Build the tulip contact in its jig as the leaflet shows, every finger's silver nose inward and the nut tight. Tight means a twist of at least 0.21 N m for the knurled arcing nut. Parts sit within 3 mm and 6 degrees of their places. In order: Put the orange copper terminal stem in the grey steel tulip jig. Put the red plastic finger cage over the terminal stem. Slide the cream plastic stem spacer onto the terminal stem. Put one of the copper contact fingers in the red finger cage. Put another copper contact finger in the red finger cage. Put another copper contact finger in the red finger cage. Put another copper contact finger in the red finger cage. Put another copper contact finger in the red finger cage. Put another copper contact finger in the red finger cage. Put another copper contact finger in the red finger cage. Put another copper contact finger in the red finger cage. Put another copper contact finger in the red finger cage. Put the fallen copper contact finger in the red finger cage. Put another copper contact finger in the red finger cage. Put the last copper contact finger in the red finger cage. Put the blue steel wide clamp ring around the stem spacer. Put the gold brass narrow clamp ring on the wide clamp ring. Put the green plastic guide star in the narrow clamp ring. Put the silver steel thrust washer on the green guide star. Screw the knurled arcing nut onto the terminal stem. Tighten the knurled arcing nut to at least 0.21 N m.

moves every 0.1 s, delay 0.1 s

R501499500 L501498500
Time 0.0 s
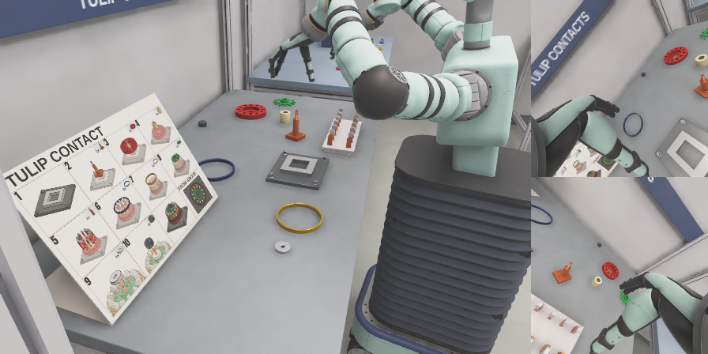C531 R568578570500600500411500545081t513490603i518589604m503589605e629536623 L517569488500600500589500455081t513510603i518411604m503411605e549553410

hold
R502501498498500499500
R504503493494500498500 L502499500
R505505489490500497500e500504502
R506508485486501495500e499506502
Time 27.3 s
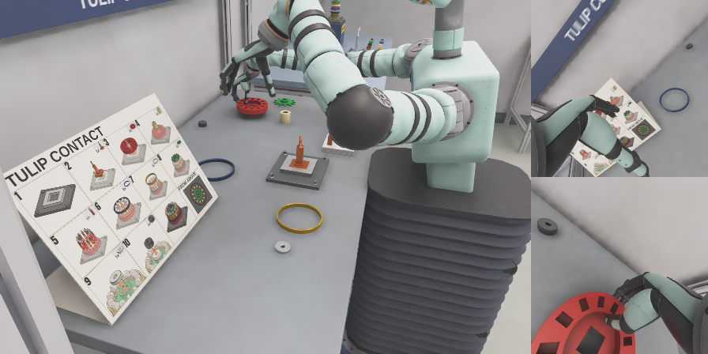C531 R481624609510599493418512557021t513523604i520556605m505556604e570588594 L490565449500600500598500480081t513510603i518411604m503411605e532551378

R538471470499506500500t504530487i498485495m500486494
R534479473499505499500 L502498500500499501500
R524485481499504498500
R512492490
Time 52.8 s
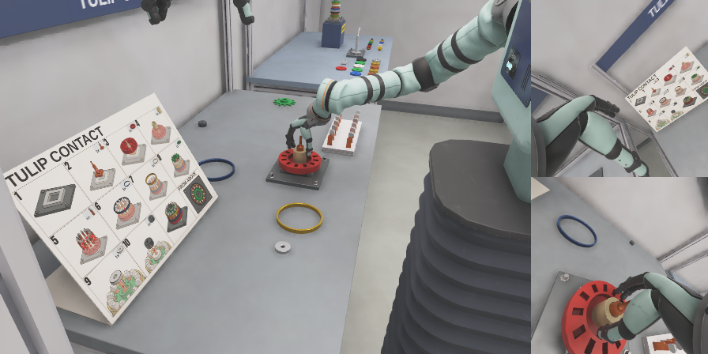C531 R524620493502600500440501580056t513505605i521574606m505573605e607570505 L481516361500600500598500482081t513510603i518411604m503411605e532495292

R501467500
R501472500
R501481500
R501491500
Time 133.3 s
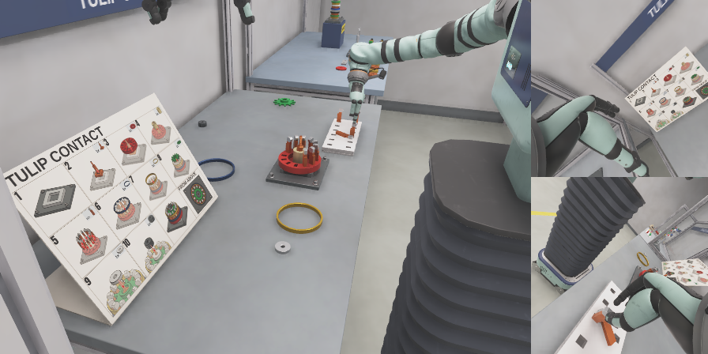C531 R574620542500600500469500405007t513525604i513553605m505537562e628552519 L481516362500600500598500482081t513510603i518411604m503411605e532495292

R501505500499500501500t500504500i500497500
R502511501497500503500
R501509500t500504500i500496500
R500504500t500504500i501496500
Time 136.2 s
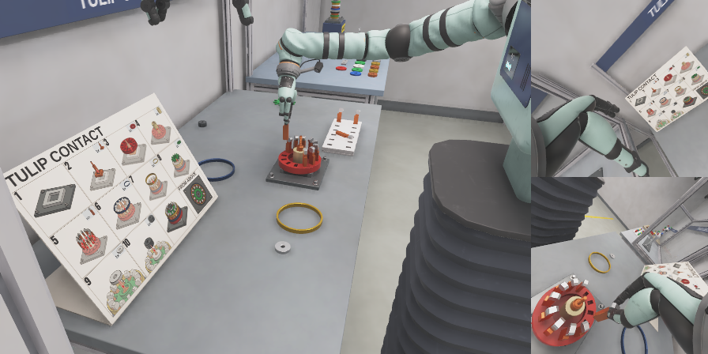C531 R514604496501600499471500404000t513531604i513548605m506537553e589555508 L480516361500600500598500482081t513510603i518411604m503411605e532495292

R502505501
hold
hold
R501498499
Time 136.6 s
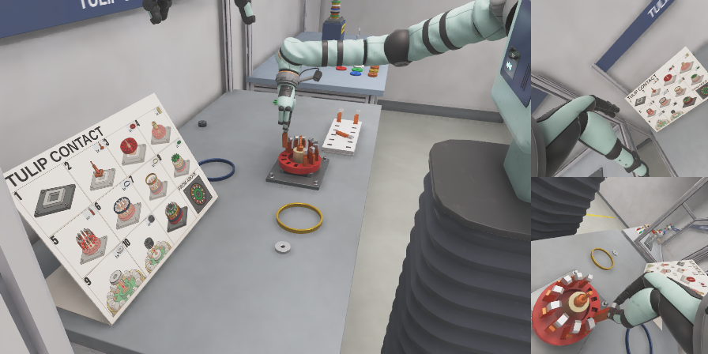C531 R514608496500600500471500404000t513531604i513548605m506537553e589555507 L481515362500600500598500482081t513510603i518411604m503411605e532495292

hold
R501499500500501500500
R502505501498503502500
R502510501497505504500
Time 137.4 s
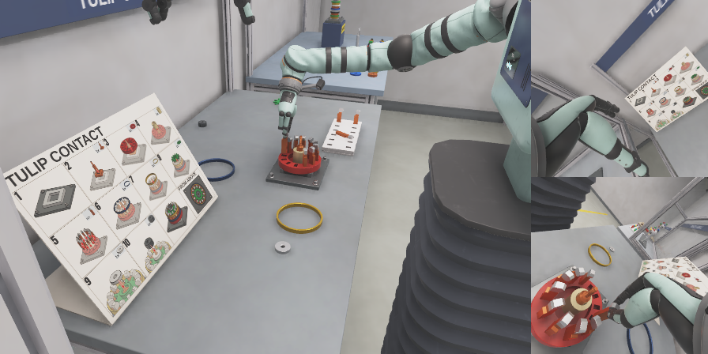C531 R515613496496600497466496406000t513531604i513548605m506537553e592559506 L481516362500600500598500482081t513510603i518411604m503411605e532495292

hold
hold
hold
R502499500
R502501500
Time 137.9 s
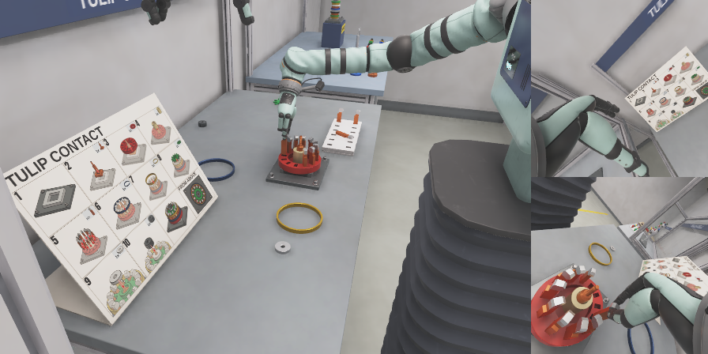C531 R514613496496600497466496406000t513531604i513548605m506537553e592559506 L481516362500600500598500482081t513510603i518411604m503411605e532495292

R502502499499501500500
R501503499
R501504499
R501504499
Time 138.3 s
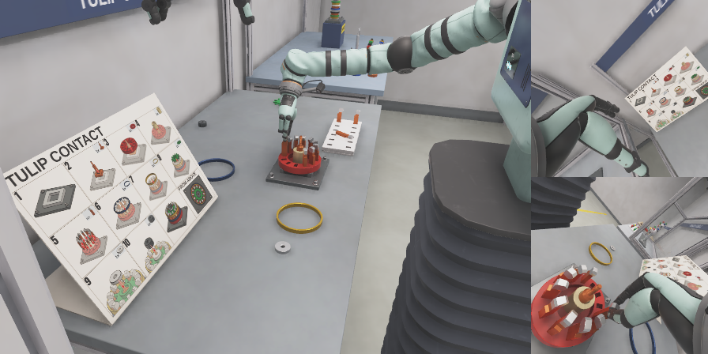C531 R514615496496600496465495406000t513531604i513548605m506537553e592560506 L481516362500600500598500482081t513510603i518411604m503411605e532495292

R501503500
R501503500
R501503500t502509497m500501499
hold
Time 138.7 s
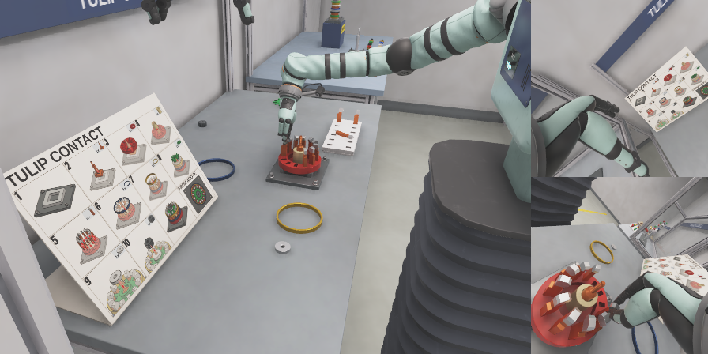C531 R514617496496600496465495406000t513531604i513548605m506537553e591561505 L481516362500600500598500482081t513510603i518411604m503411605e532495292

hold
hold
Rt501504499i501496499
Rt499500500i500499500
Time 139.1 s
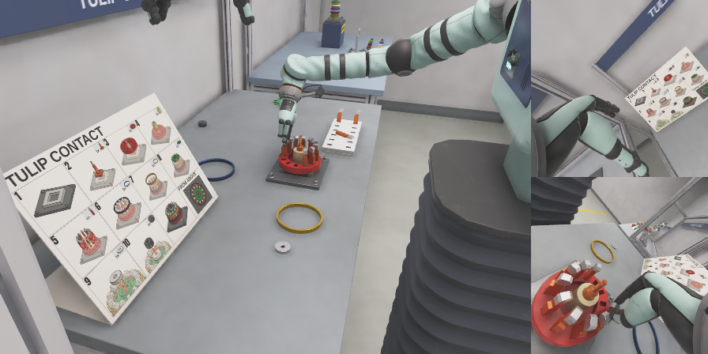C531 R514618496496600496465495407000t513531604i513548605m506538552e591561505 L481516362500600500598500482081t513510603i518411604m503411605e532495292

Rt500499500i500501500
Rt500498500i500501500
Rt500498500i500502500
Rt500498500i499502500
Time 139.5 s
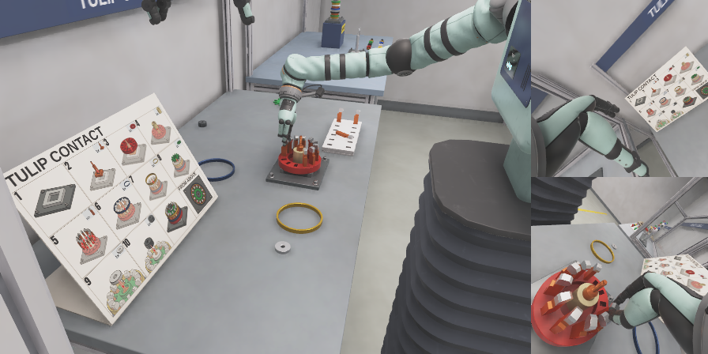C531 R514618496496600496465495407003t513529604i513550605m506538552e591561505 L481516361500600500598500482081t513510603i518411604m503411605e532495292

Rt500498500
hold
Ri500501500
hold
R502492499t500498500
R502480500500501500500e504491509
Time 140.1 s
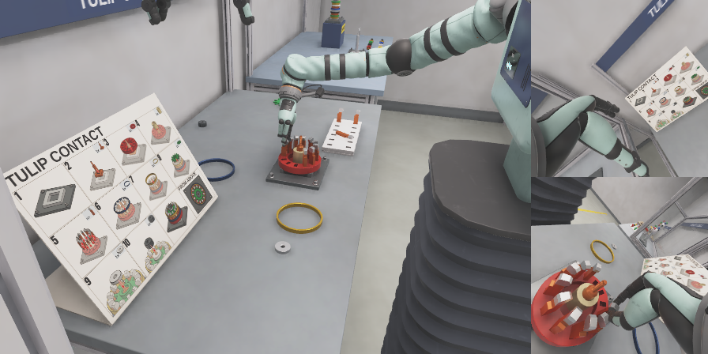C531 R514617496496600496465495406005t513528604i513552605m506538552e591561505 L481516361500600500598500482081t513510603i518411604m503411605e532495292

R504468501499509499500m500499502e512486517
R509457501498521496500i500501500m500499503
R515458503496531493500m500499506
R521472506493538492500m500500504
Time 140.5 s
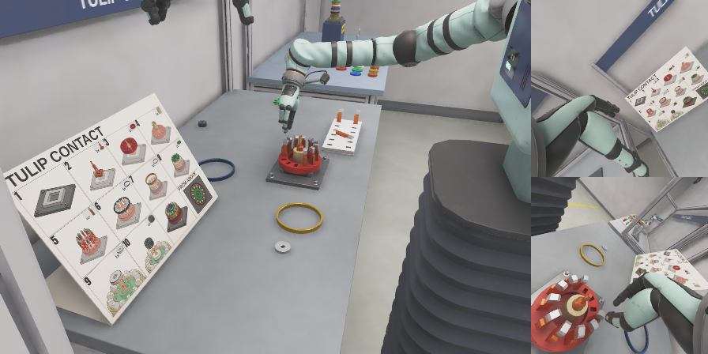C531 R517603497499600496445496417006t513526604i513552606m506537554e602553515 L481516362500600500598500482081t513510603i518411604m503411605e532495292

R523485510491542492500
R524494514489543493500m500499503
R525501516488542495500m500499503
R526505518488542497500m500499503
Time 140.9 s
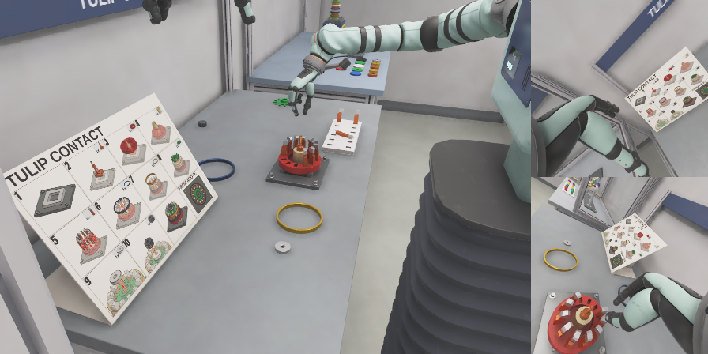C531 R527597501503598481406496467006t513526604i513553606m506536559e622547521 L481516362500600500598500482081t513510603i518411604m503411605e532495292

R527508519487542499500
R527510520487542501500m500500502e540492500
R528512520487542503500e540504494
R529514520487542505500m499501501e543520486
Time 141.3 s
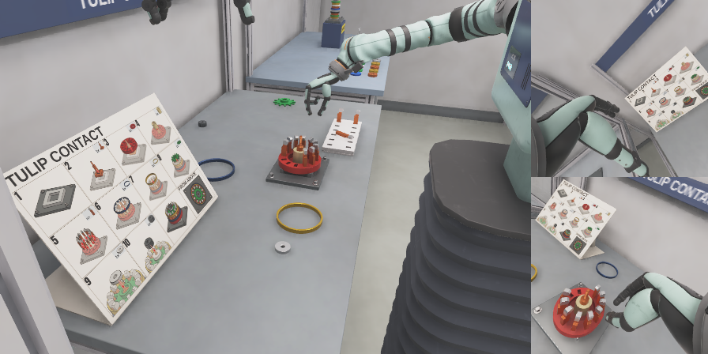C531 R538601510485593465405497531006t513526604i513553606m506536562e640543521 L481516362500600500598500482081t513510603i518411604m503411605e532495292

R528515521487542507500e545541474
R528516523489542509500
R529517524492543511500
R530518524493543512500
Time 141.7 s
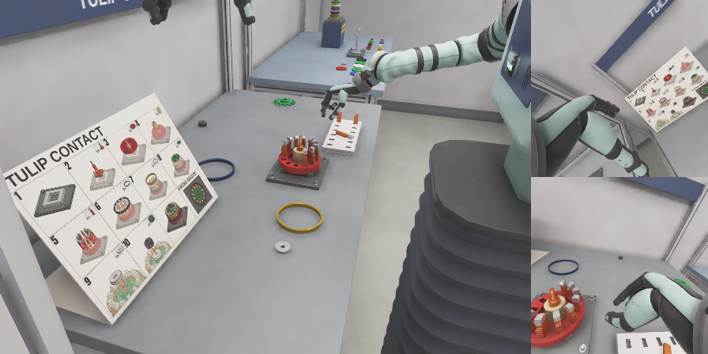C531 R549608519453582468442498582006t513526604i513553606m505537562e659565505 L481516362500600500598500482081t513510603i518411604m503411605e532495292

R529520523495543513500
R528520522498544514500
R527521520500544514500e476552408
R525523518502544514500e465537421
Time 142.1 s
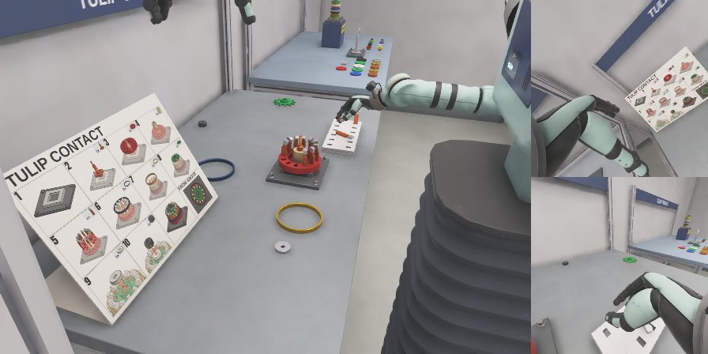C531 R562615531426567504504499600007t513526604i513553606m505537562e658590469 L481516362500600500598500482081t513510603i518411604m503411605e532495292

R521524515504543514500e459524440
R517523513506542513500e452517454
R510520508506535510500e452511468
R503517502504523506500e465506484
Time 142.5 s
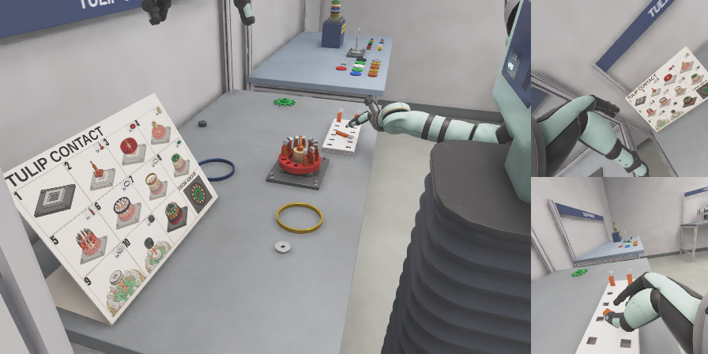C531 R571624540431550553561499579007t513526604i513553606m505537562e641597450 L481516361500600500598500482081t513510603i518411604m503411605e532495292

R500512499502513503500e480502496
R500506499501507501500
hold
hold
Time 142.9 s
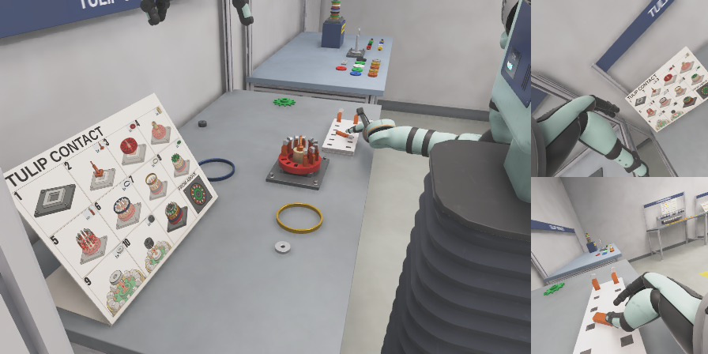C531 R571629540440545566574500568007t513526604i513553606m505537562e635598448 L481516361500600500598500482081t513510603i518411604m503411605e532495292

hold
hold
hold
hold
R500505500500501500500t500495501i500505500
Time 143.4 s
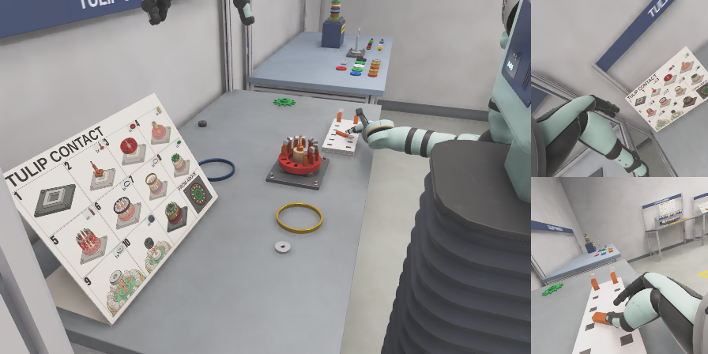C531 R571629540440545566574500567007t513526604i513553606m505537562e635598448 L481516361500600500598500482081t513510603i518411604m503411605e532495292

R499511500500502500500
R499512500t500496500
R500510500500501500500
R501506500
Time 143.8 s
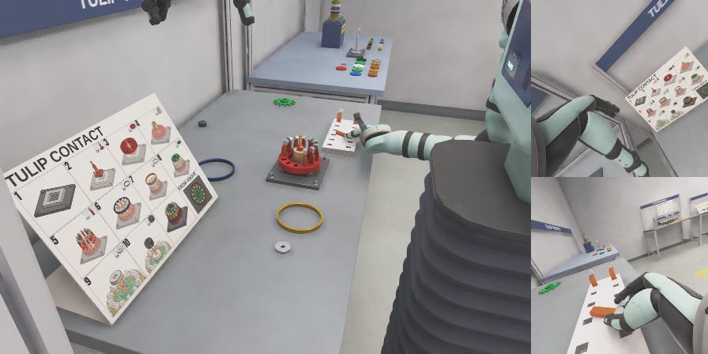C531 R570633540441545567575499566013t513522605i513557606m505537562e632598449 L481516361500600500598500482081t513510603i518411604m503411605e532495292

hold
Rt498499500i499500500
hold
Rt498502500i499497500
Rt498504500i499495500
Ri500494500
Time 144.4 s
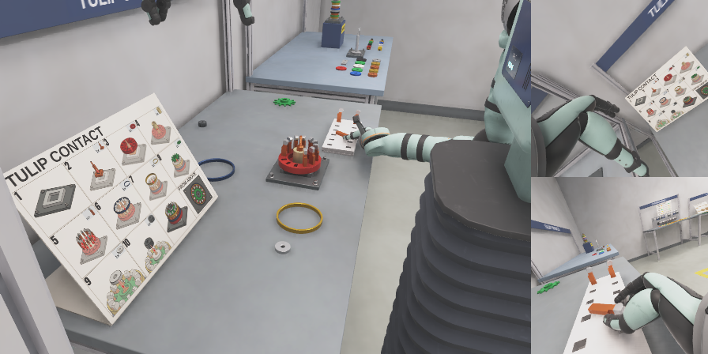C531 R571634540442545568575499566013t514522604i513557606m505537562e632598449 L481516361500600500598500482081t513510603i518411604m503411605e532495292

Rt499504500i500493499
Rt499504500i500492499
Rt499504500i500493500
Rt498504500i500495500
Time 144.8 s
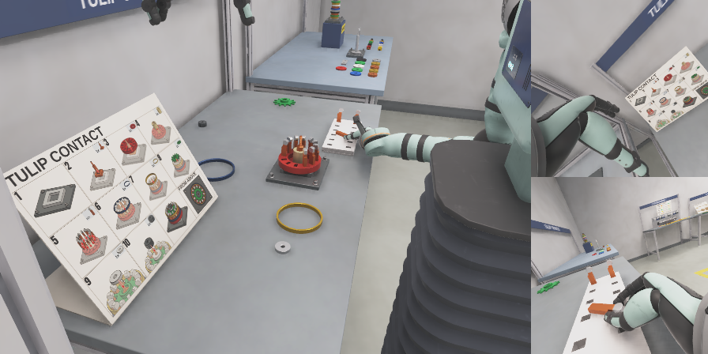C531 R570634540442545568575499566005t515526605i513550605m505537562e632598449 L481516361500600500598500482081t513510603i518411604m503411605e532495292

Rt498505500i501495500
Rt498503499i501496499
Rt498507497i501492497m500500499
Rt499510496i502489495m501500497
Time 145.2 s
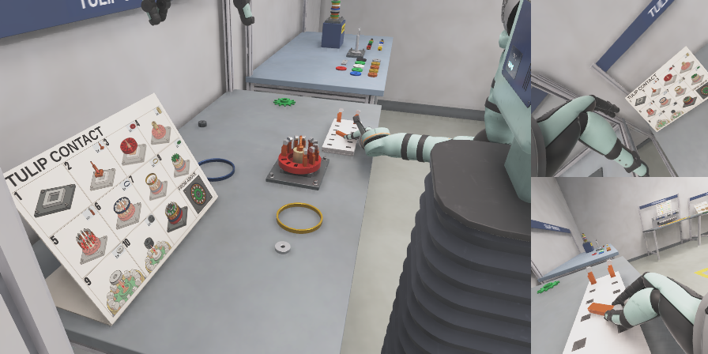C531 R571634540442545568575499566003t515527605i514548606m505537562e632598449 L481516361500600500598500482081t513510603i518411604m503411605e532495292

hold
Rt499510497m500500497
Ri501490497m500500497
hold
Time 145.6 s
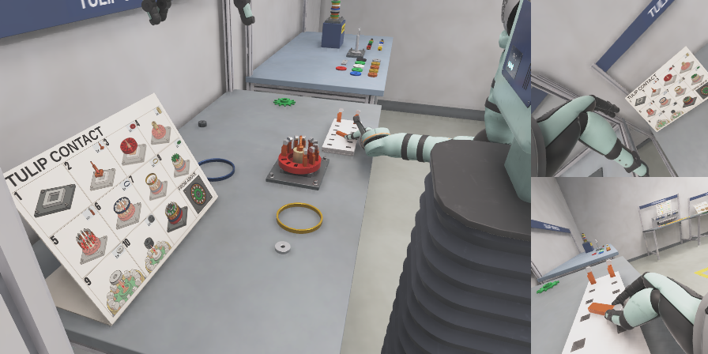C531 R571634540442545568576499566002t515528604i514547605m505537559e632598449 L481516361500600500598500482081t513510603i518411604m503411605e532495292

R501499501499500499500
R501494502493501495500m500500497
R500488502487501490500e498500506
R499486502484500487500i502491497e495500510
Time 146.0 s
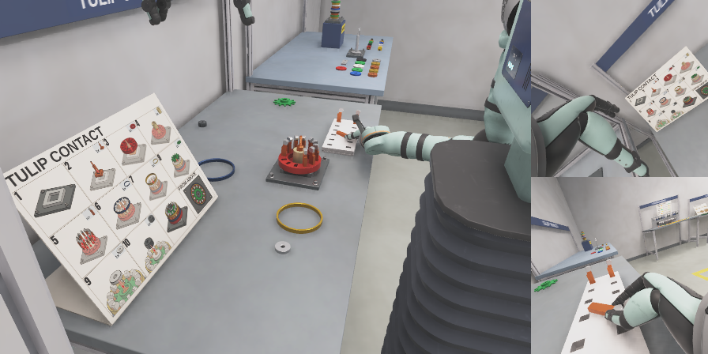C531 R571633540445553565576500565002t514528604i513547606m505537556e631598450 L481516361500600500598500482081t513510603i518411604m503411605e532495292

R499486503484499487500t500510497i502490496m500500498
R499486504484499488500
R498486504484500488500m500501498
R496486505483500487500t501510497e474497518
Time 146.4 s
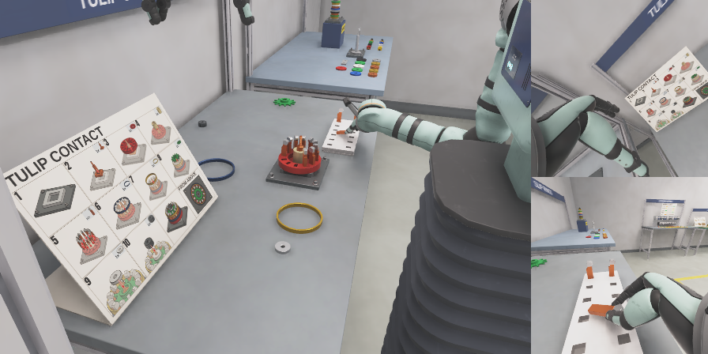C531 R570628541457577548576502565002t514528604i514547606m505537554e623598453 L481516361500600500598500482081t513510603i518411604m503411605e532495292

R496487506484500487500e474495522
R496488507484500487500e468493519
R496489507484500487500e464491518
R495489507484501487500e463488518
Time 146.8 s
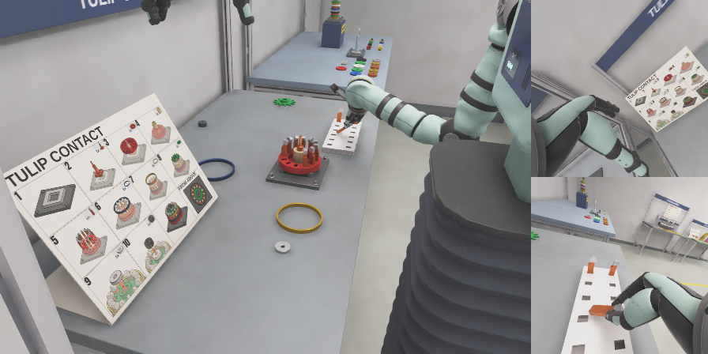C531 R569624543473593526576504565002t514528604i514547605m505538553e610595462 L481516362500600500598500482081t513510603i518411604m503411605e532495292

R495489507484501488500
R495491508484500488500
R495492508484500487500
R494492508484500487500
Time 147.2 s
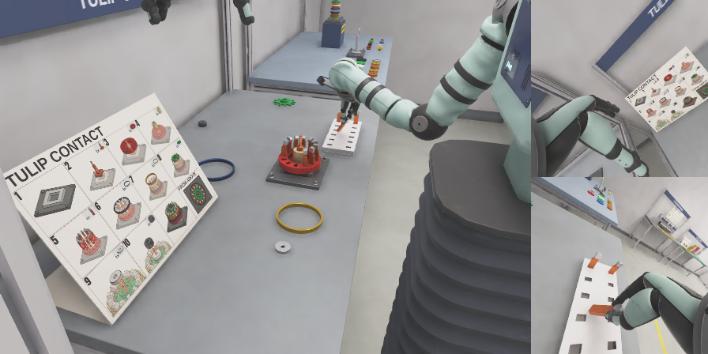C531 R567621546492600501577505563002t514528604i514547605m505538553e595587472 L481516361500600500598500482081t513510603i518411604m503411605e532495292

R494493509484500488500
R495494509484500488500t502510497
R494494509485500487500
R494495509485500488500
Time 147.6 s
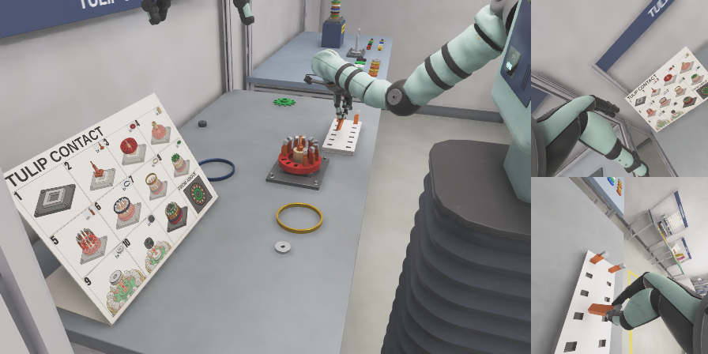C531 R565619549511596476578506562002t515528604i514547605m505538553e583574485 L481516362500600500598500482081t513510603i518411604m503411605e532495292

R495496508486500490500
R497497504492500494500
R501498500497500498500
hold
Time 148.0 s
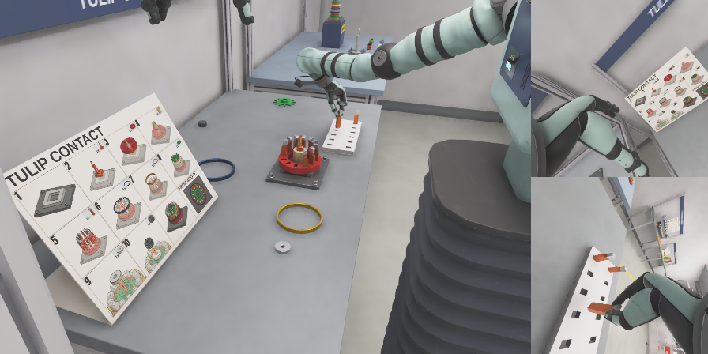C531 R563618551523589461579506561002t515528604i514547605m505538553e579560496 L481516362500600500598500482081t513510603i518411604m503411605e532495292

Rt500507498i500494498
R501498499t500505499i500496499m500500501
Rm500499503
hold
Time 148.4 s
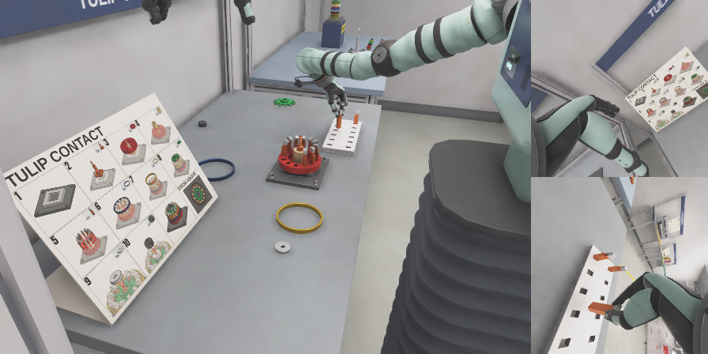C531 R563618551523589460579507561003t515528604i513547606m505538553e579559496 L481516361500600500598500482081t513510603i518411604m503411605e532495292

R501497499m500499503
R501488499500496500500
R502478498500489500500
R503474495500476500500i501494498
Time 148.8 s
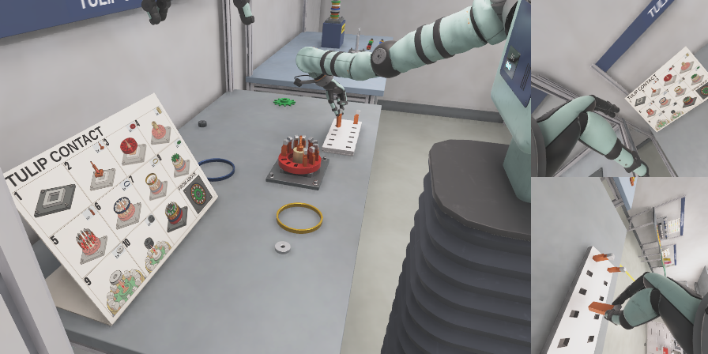C531 R563615552525589461576507564002t515528605i513548606m505537556e579564492 L481516362500600500598500482081t513510603i518411604m503411605e532495292

R505476493500464499500t500507498i501493498
R506482491499459499500i501492498m500500499
R507489490499457499500t500509497i501492497m500501498e543536487
R507496490499455499500i502491496m500500498e553532495
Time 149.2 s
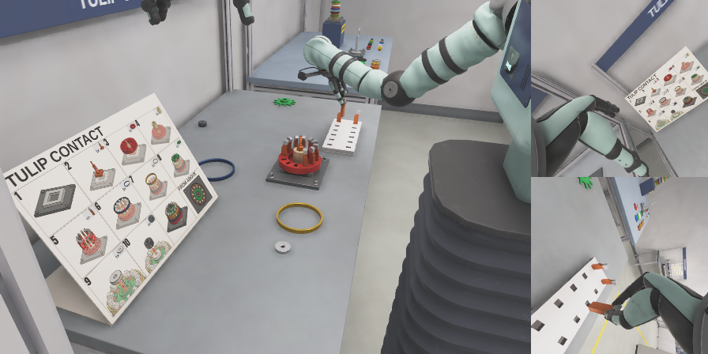C531 R565606549541589479533507594002t515528605i513547606m505537556e592582482 L481516361500600500598500482081t513510603i518411604m503411605e532495292

R508500490499455499500t500511497i502490496m500500498e558525500
R509504490499456499500t500510497m500500498e561518505
R510507490499456499500e566509510
R510510490499455499500m500501499e570500515
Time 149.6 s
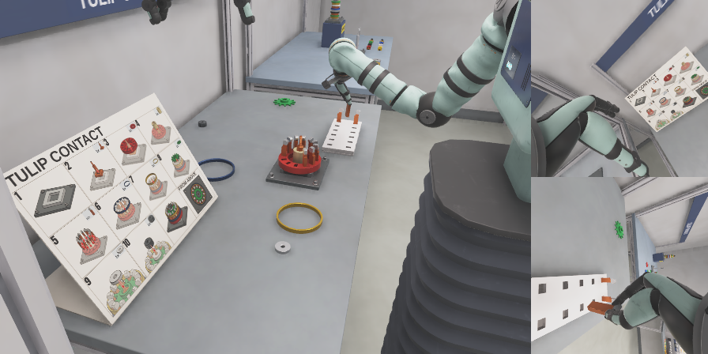C531 R568607546547588511466507594001t515528604i514547606m505537554e619590483 L481516362500600500598500482081t513510603i518411604m503411605e532495292

R510512490499455500500e570490518
R510517491498457500500e567481520
R509520493498460500500
R506520496499470500500
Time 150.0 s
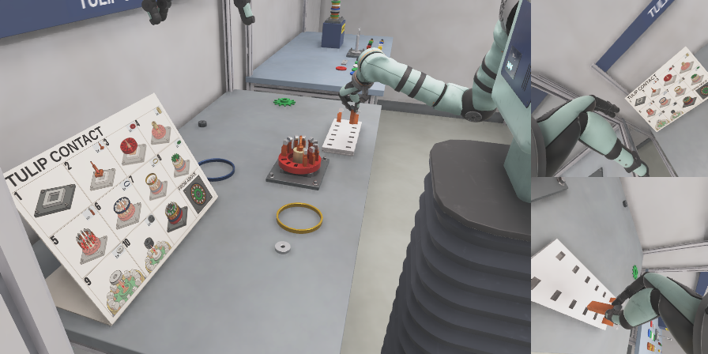C531 R571613543532587537416509553002t515528604i514547606m505538553e648583491 L481515361500600500598500482081t513510603i518411604m503411605e532495292

R504517498499481501500
R502511499499490501500
hold
hold
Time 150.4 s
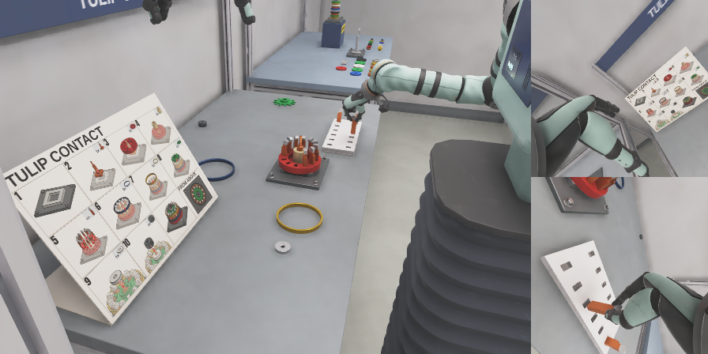C531 R572620542522588543405509530002t515528604i514547606m505538553e654579493 L481516362500600500598500482081t513510603i518411604m503411605e532495292

hold
hold
R501499499501500500500
R500500498504499499500
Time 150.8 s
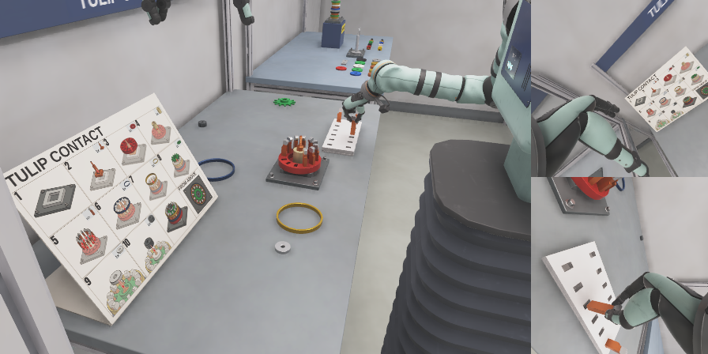C531 R572620542522588543405509530002t515528604i514547606m505538553e654579493 L481516362500600500598500482081t513510603i518411604m503411605e532495292

R498501498507498498500
R499503499
R500504499502500500500
R501503499
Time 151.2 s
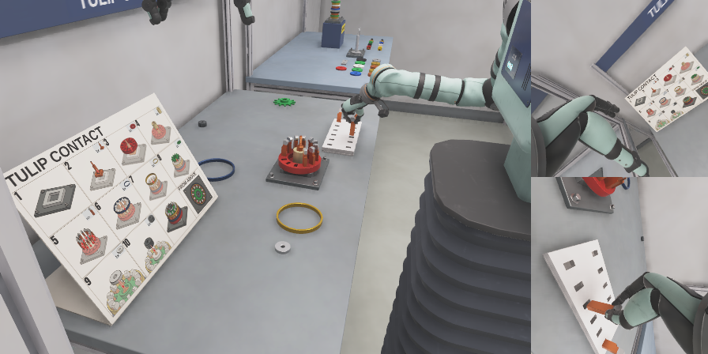C531 R572622542523584549405509529002t515528604i514547606m505538553e653581491 L481516362500600500598500482081t513510603i518411604m503411605e532495292

R501503499
R501503499
R501503500
R501503500
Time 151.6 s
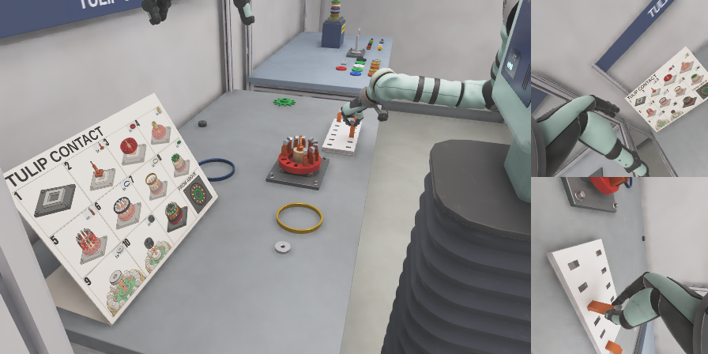C531 R571624542523584550405508529002t515528604i514547606m505538553e653581491 L481516362500600500598500482081t513510603i518411604m503411605e532495292

R501503499
R501501499
hold
hold
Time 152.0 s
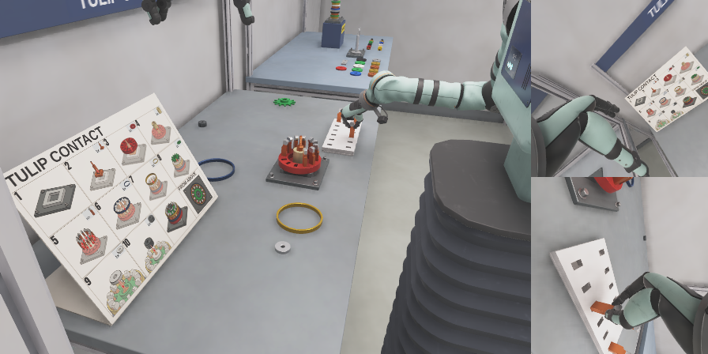C531 R572625542523584550405508529002t515528604i514547606m505538553e653581490 L481516362500600500598500482081t513510603i518411604m503411605e532495292

Rt500505499i500495499
Rt500501500i500499500
Rt500499500i500501500
Rt500498500i500501500
